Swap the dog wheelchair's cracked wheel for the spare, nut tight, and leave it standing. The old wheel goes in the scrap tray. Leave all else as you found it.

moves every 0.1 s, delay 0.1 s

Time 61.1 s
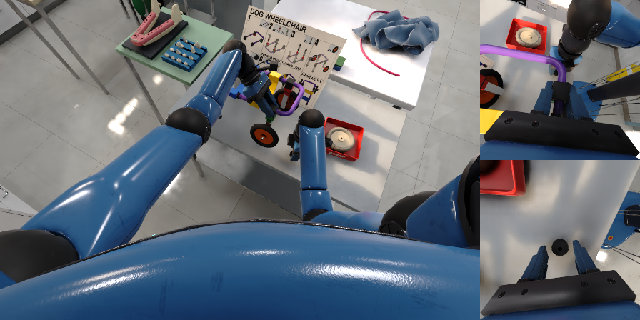C566 R555703346500600500488500401049e553650266 L530658365558569457452486413030e471606315

hold
hold
R500499500501499500460
R500500500500499500460
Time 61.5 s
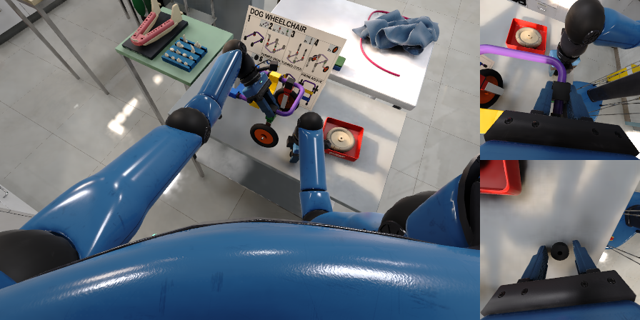C566 R556704346500600500488500401049e553650265 L530658365558569457452486413030e471606315

R499500500500500500460
hold
R500500499
R500500499500500500460
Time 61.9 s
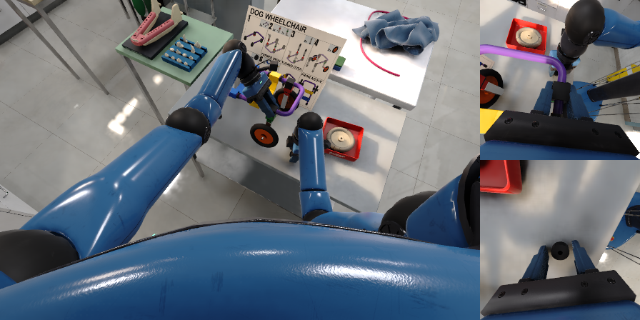C566 R555704346500600500489500401040e553650266 L530658365558569457452486413030e471606315

hold
hold
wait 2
R499485498502500499500
R497472495505497497500
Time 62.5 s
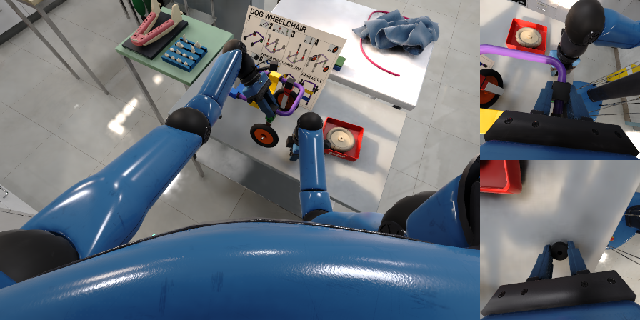C566 R555702345500600501489501401031e553650265 L530658365558569457452486413030e471606315

R492473490509483492500
R488479487513469487500
R486482486515462484500
R486484486514460481500
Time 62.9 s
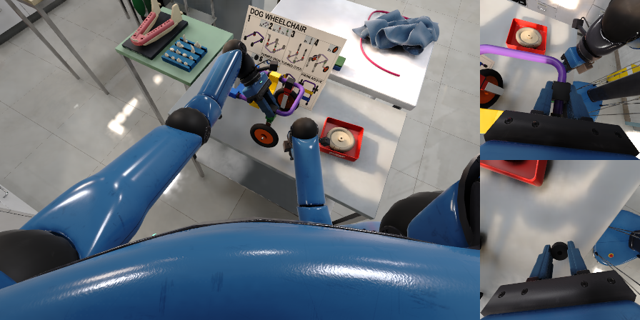C566 R551692341513597522529517406031e553651250 L530658365558569457452486413030e471606315

R485486487512461477500
R484487490510463474500
R482489494509464472500
R480490497508466470500
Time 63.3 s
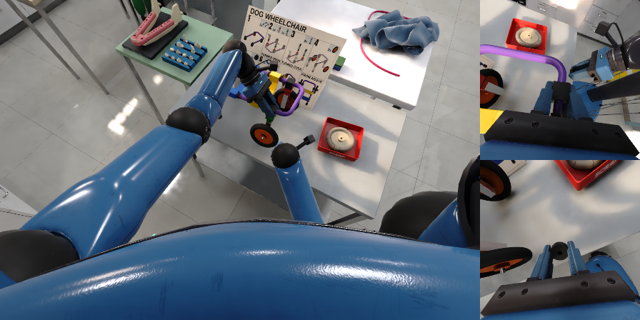C566 R545687337526585545576511436031e557650238 L530658365558569457452486413030e471605315

R478492500506468467500
R478494503505470465500
R477495506504473463500
R477496507503476462500
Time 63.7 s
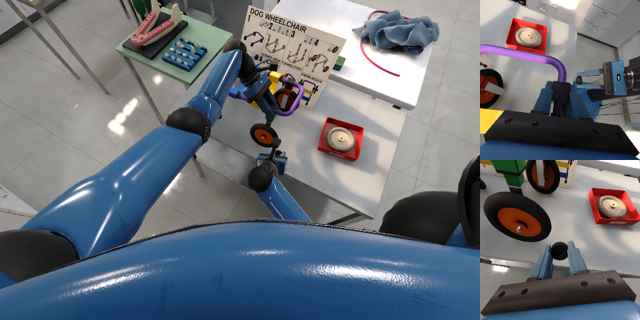C566 R534683338539560570591462481031e565649238 L530658365558569457452486413030e471606315

R476496508501479460500
R476496508501481458500
R475496508500484458500
R476496508500488459500
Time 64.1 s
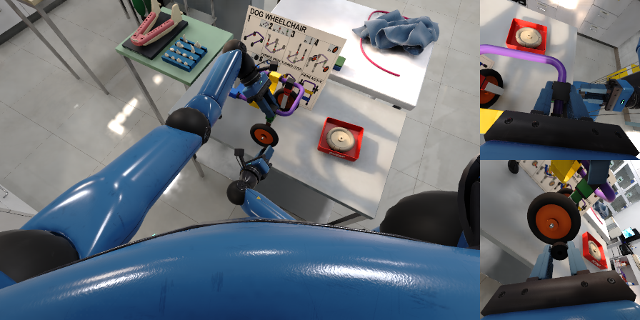C566 R523682341546531583552415503031e560650246 L530658365558569457452486413030e471606315

R480496506500492466500
R485497504500495476500
R492498501500498488500
R498499500
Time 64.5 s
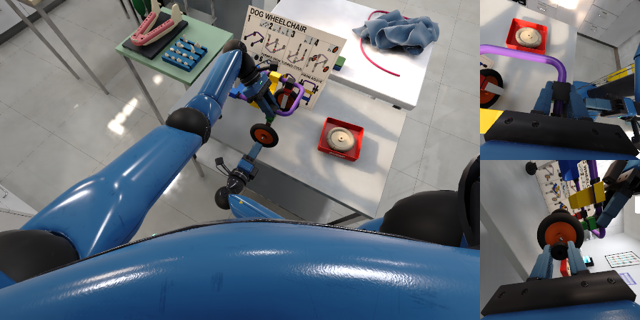C566 R517680343548513587517402506031e554651250 L530658365558569457452486413030e471606315

hold
hold
R506500508
R511501516
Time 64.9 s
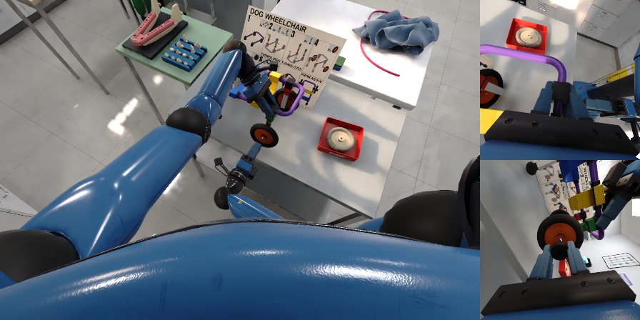C566 R517681345548513587516402506031e553651251 L530658365558569457452486413030e471606315

R510502515
R507501510
R505500507
R503500505
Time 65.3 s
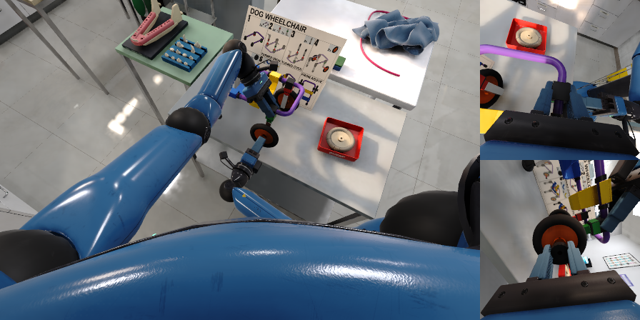C566 R521681350548513587516402506031e553651251 L530658365558569457452486413030e471606315

R503500504
R503501504501500503500
R502500502511503521500
R500500500522507540500
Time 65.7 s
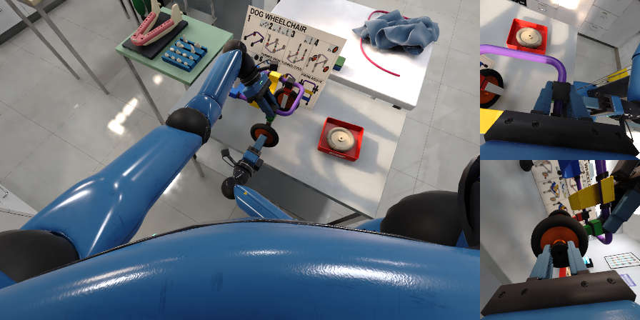C566 R522682352547513587529404499031e552651251 L530658365558569457453486413030e471606315

R500500500527508549500
R500500500528508551500
R500500500528508552500
R500499500528508552500
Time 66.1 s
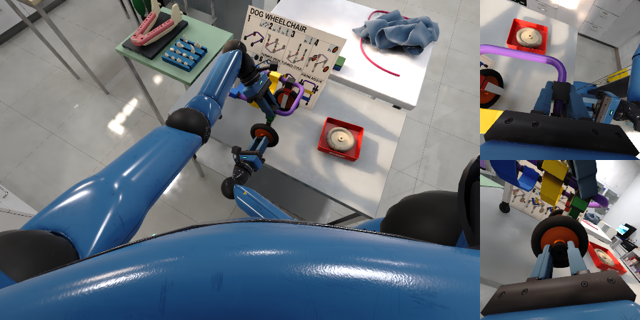C566 R522682352548513587582458461031e552651251 L530658365558569457453486413030e471606315

R500499500528508551500
R500499500528508551500
R500499500528508551500
R500499500528508551500
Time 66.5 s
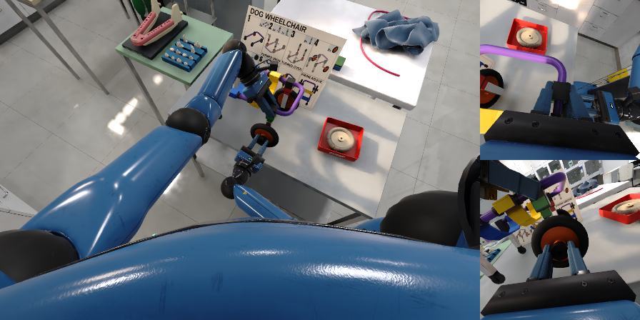C566 R521682352548513587576544451031e552651252 L530658365558569457453486413030e471606315

R501499500528508550500
R501499500528508550500
R501499500528508550500
R501499500528508551500
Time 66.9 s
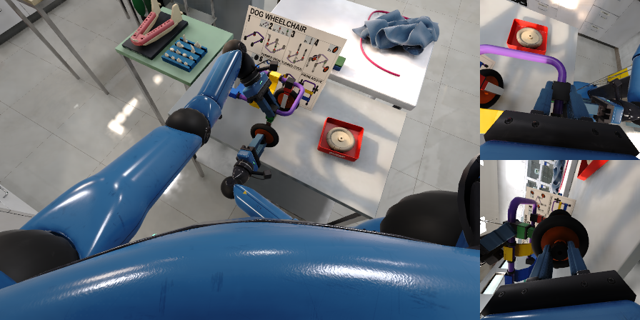C566 R521682352548513587523593473031e552651252 L530658365559569458453486413030e471606315

R501499500528508551500
R501499500528508551500
R501499500528508550500
R501499500528508550500
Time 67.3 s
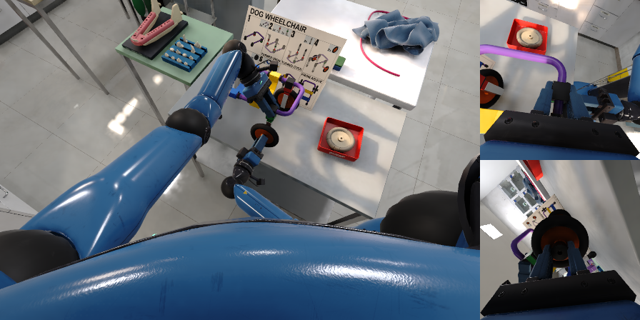C566 R521682352547514587449585515031e552651251 L530658365559569458453486413030e471606315

R501499500528508551500
R501499500528508551500
R501499500528508550500
R501499500528508550500
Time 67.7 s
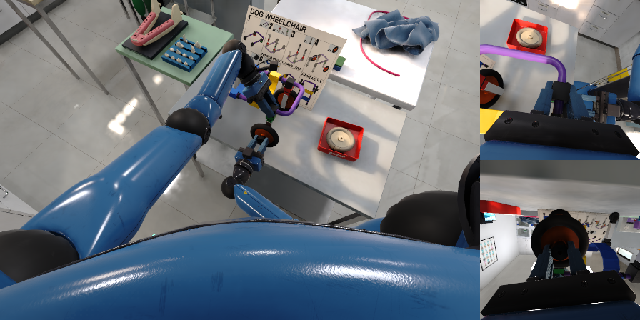C566 R522681352547513587412503547031e552651251 L530658365559569457453486413030e471606315

R501500500528508551500
R501500500528508551500
R501500500528508551500
R501500499526508547500
